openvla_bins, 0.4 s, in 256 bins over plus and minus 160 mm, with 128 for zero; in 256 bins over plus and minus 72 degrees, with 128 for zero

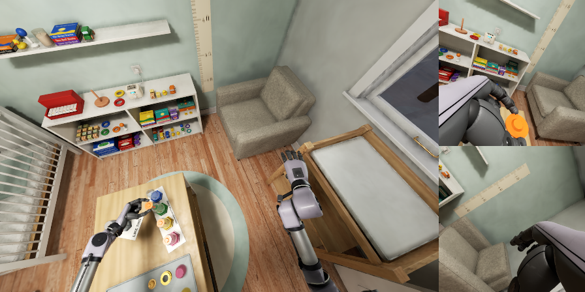R 315 92 677, 30 -3 95, -19 -98 3, 96, tips 15 -12 123, 26 105 124, 5 106 125, -16 106 122, -40 102 103. L -369 307 748, 77 -3 64, 46 71 -52, 21, tips 15 -21 124, 23 -70 126, 5 -44 70, -11 -41 61, -27 -39 55. Base. Camera 1800, 0 -49 -87

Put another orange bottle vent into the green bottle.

128 128 128 128 128 128 255 128 128 128 128 128 128 128 128 128 128 128 128 128 128 128 128 149 165 129 128 128 17 128 128 128 128 128 128 128 128 128 128 128 128 128 128 128 128 128 128
